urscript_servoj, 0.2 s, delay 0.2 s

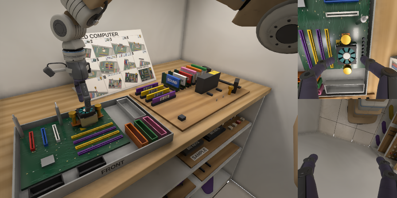R joints 153 3 -146 69 -85 72 35, 404 -242 379, 0 0 -100, 0 100 0, 126, tips 0 -74 146, 0 74 147. L joints 30 124 -119 72 -6 47 -38, -106 748 91, 0 0 -100, 31 95 0, 56, tips 0 37 146, 0 -36 146. Torso joints 479. Base. Camera -356 288 378, 70 53 -49, 61 -79 2
servoj([2.6626, 0.0581, -2.5507, 1.1963, -1.4796, 1.2538, 0.6066]) # right
rq_move(0) # right
set_thumb([0.000, -0.074, 0.146]) # right
set_index([0.000, 0.074, 0.147]) # right
servoj([0.5269, 2.1650, -2.0693, 1.2628, -0.1009, 0.8166, -0.6570]) # left
rq_move(142) # left
set_thumb([0.000, 0.037, 0.146]) # left
set_index([0.000, -0.036, 0.146]) # left
set_torso([0.479])
set_base([0.000, 0.000, 0.0000])

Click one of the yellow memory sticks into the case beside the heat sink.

servoj([2.6616, 0.0582, -2.5519, 1.1954, -1.4787, 1.2541, 0.6060]) # right
servoj([0.4413, 2.2189, -1.8972, 1.3798, -0.2031, 0.7703, -0.4796]) # left
rq_move(15) # left
set_thumb([0.000, 0.072, 0.145]) # left
set_index([0.000, -0.072, 0.146]) # left
